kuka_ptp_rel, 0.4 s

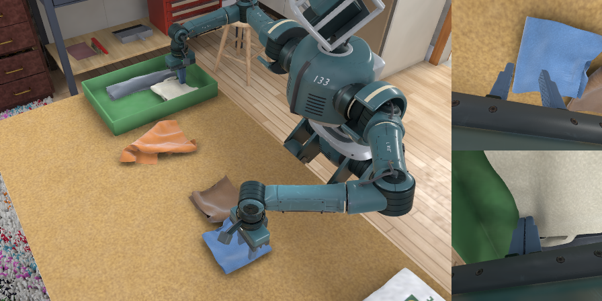R joints 99 106 -105 107 -94 86 -93, 283 -543 23, -1 0 -100, 100 8 -1, 0. L joints 103 51 -109 91 -80 80 38, 500 281 61, 0 -4 -100, 0 -100 4, 40. Torso joints 278. Base. Camera 871 787 999, -37 -62 -69, -86 51 1

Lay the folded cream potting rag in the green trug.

R: PTP_REL {A1 0.10, A2 -0.05, A3 0.71, A4 -0.24, A5 0.28, A6 0.72, A7 -0.26}
R: GRIP(40.3)
